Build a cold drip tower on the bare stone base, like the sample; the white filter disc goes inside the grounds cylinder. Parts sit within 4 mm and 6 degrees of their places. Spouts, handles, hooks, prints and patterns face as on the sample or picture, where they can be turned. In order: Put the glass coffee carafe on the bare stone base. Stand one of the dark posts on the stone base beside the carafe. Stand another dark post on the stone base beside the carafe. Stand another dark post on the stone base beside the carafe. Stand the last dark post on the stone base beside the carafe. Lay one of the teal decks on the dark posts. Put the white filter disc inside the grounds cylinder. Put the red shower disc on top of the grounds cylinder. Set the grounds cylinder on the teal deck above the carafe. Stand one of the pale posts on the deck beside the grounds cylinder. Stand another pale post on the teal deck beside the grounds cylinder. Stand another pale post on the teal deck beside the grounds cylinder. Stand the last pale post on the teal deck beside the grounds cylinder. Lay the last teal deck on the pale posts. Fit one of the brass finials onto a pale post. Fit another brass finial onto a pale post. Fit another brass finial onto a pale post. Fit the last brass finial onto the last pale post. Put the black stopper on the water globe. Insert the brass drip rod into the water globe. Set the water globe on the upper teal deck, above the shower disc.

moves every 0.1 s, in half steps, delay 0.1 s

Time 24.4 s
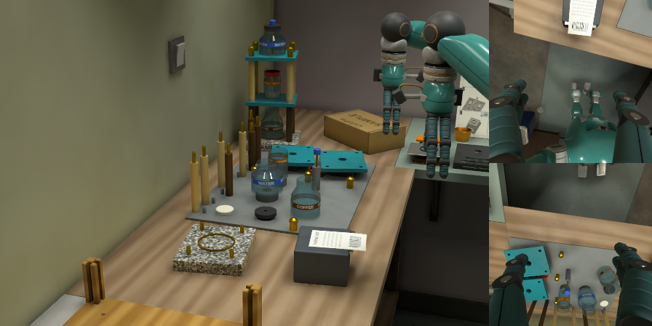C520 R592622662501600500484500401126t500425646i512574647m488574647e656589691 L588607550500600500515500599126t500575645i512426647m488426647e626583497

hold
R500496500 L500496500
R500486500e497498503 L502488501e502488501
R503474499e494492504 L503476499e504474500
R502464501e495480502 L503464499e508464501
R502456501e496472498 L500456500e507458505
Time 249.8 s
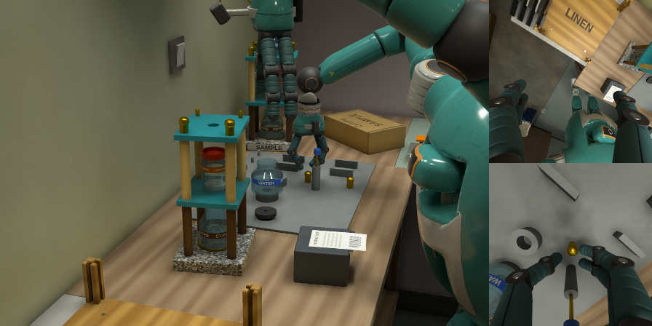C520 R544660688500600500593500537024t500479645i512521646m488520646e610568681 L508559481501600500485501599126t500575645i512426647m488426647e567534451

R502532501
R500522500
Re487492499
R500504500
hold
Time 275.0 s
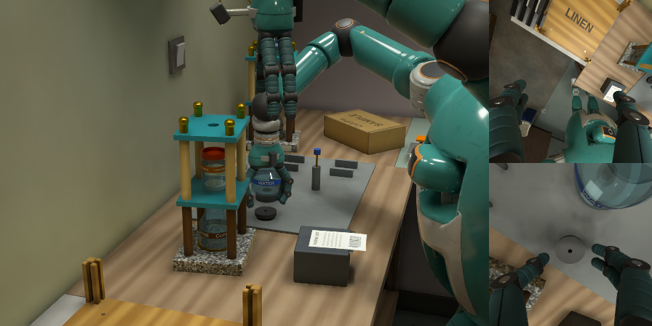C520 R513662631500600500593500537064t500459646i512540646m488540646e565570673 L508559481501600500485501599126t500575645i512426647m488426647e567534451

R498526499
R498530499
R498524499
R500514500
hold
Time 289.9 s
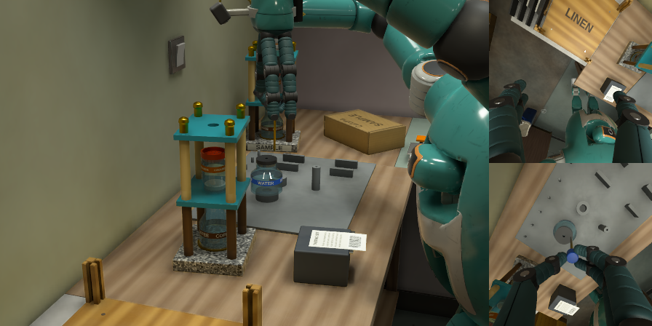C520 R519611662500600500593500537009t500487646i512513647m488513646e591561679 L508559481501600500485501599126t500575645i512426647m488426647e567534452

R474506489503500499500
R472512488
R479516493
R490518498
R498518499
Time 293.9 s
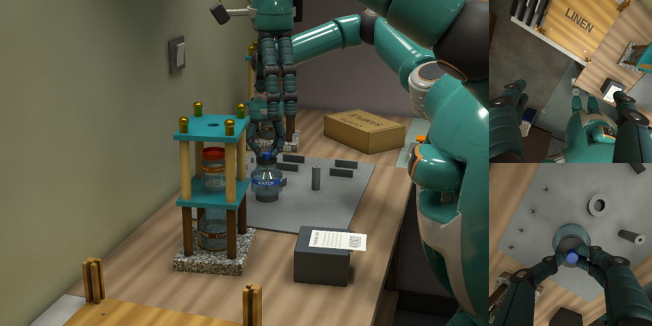C520 R514641660501600501593499537018t500482646i512517647m488517646e583564678 L508559481501600500485501599126t500575645i512426647m488426647e567534452

Rt500499500i500501500
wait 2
R500496500
R500492500t500496500i500504500m500504500
R500488500t500488500i500512500m500513500
R500488500t500481500i500519500m500520500
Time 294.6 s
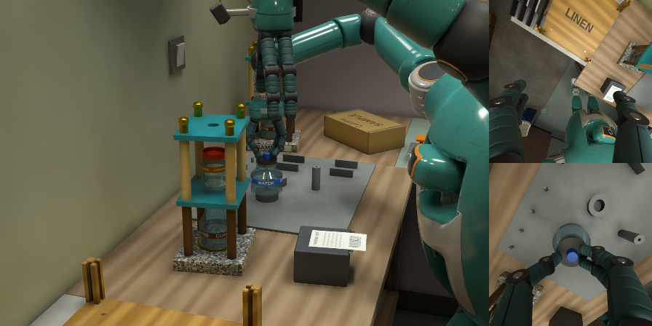C520 R514640660501600501593499537025t500478646i512521647m488521646e583564678 L508559481501600500485501599126t500575645i512426647m488426647e567534452

R500488500t500484500
R500488500
R500488500
R502490501
R501490503i500501500
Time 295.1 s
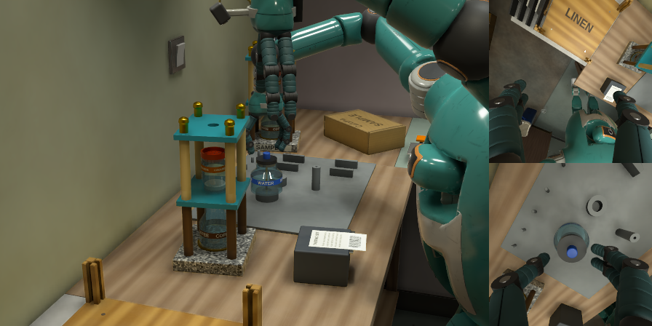C520 R514637660501600501593499537063t500459646i512539647m488540646e584563678 L508559481501600500485501599126t500575645i512426647m488426647e567534451

R501488503
R500490500
R500494500
hold
hold
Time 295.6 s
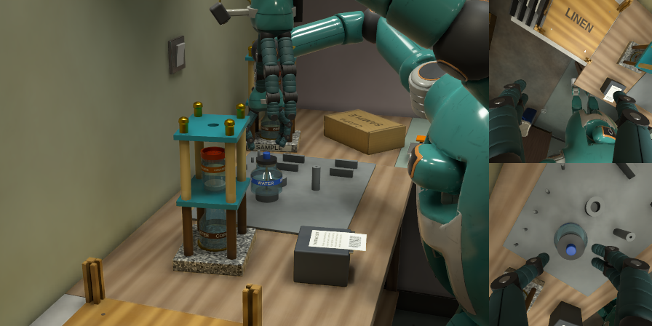C520 R514634660501600501593499537064t500459646i512540647m488540646e585563678 L508559481501600500485501599126t500575645i512426647m488426647e567534451

hold
R502516501
R502532501
R500544500
R498550499
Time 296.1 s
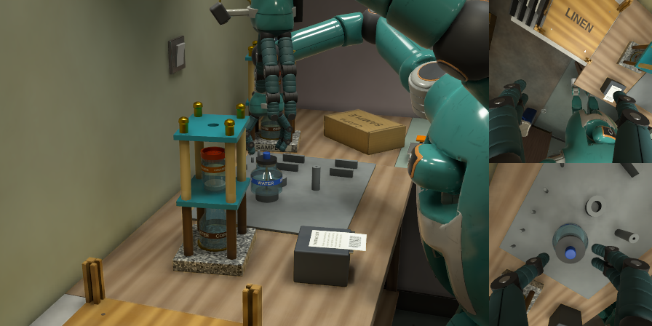C520 R514639660501600501593499537064t500459646i512540647m488540646e584563678 L508559481501600500485501599126t500575645i512426647m488426647e567534451

R500544500
R500532500
R500516500
hold
hold
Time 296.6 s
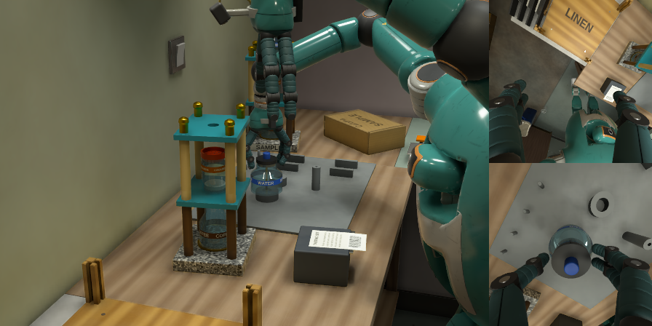C520 R514647660501600501593499537064t500459646i512540647m488540646e582565678 L508559481501600500485501599126t500575645i512426647m488426647e567534451

Rt500504500i500496500m500496500
Rt500505500i500495500m500495500
Rt500505500i500495500m500495500
Rt500505500i500495500m500495500
Rt500505500i500495500m500495500
Rt500505500i500495500m500495500
Rt500501500i500494500m500495500
Rt500505499i500496499m500497500
Rt500515496i500490497m500491498
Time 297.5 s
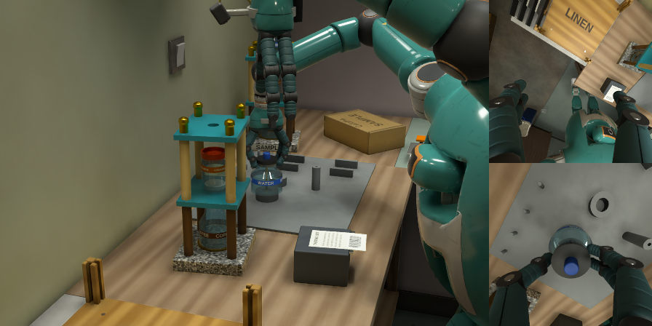C520 R514647660501600501593499537049t500465646i512531647m488532647e582565678 L508559481501600500485501599126t500575645i512426647m488426647e567534452

Rt500524492i500484495m500485496
Rt500525492i500482495m500482495
Rt500525492i500481495m500481495
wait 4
R500482500
R500462500
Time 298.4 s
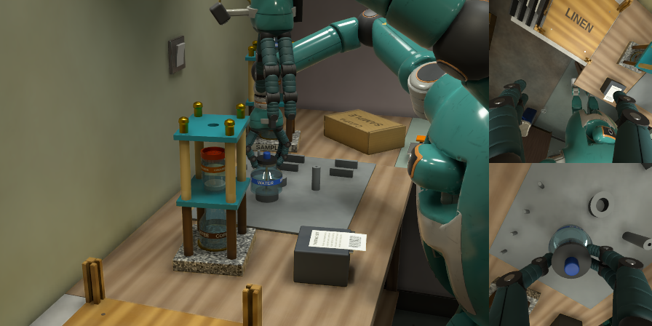C520 R514647660501600501593499537046t500468645i512531646m488531646e582565678 L508559481501600500485501599126t500575645i512426647m488426647e567534451

R500446500
R501438498
R500426496500498500500
R499414493500494500500
R496402485500492500500
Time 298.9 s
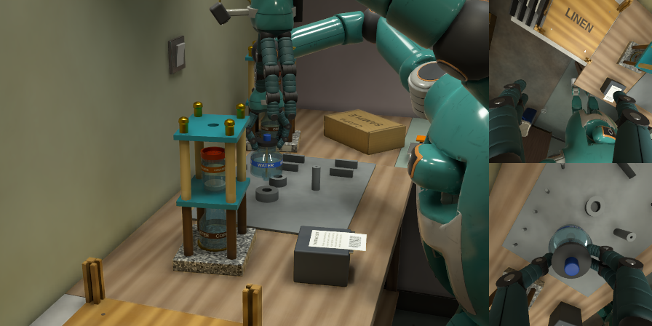C520 R514633660501600501593499538046t500468645i512531646m488531646e585563678 L508559481501600500485501599126t500575645i512426647m488426647e567534452

R494398478500492500500
R492398468500490500500
R490400458500488500500
R487406451501486498500e455494483
R485410445501484498500e447488477
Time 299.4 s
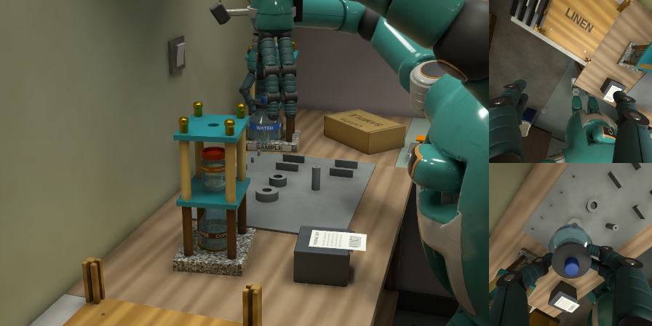C520 R512606653500600501589499546046t500468645i512531646m488531646e581561677 L508559481501600500485501599126t500575645i512426647m488426647e567534452

R482410440500482500500
R484416436500482500500
R484424432500484500500e442478462
R482430431500484500500e453456453
R479432428500482500500e462440447
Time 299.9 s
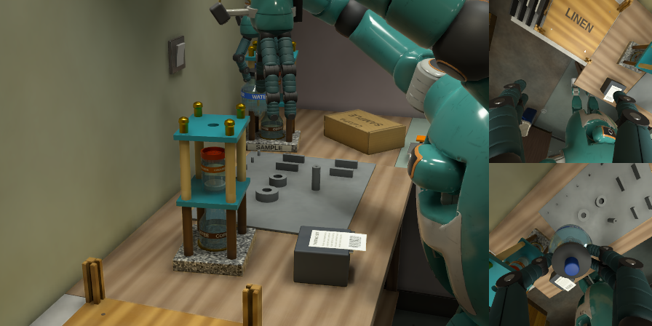C520 R507583636501600501581499559046t500468645i512531646m488531646e566557669 L508559481501600499485501599126t500575645i512426647m488426647e567534452

R480434421500480500500e463440440
R478438416500480500500e465442435
R477442413499478502500e467446431
R474448408499478502500e467450425
R473456406500478500500e466456418
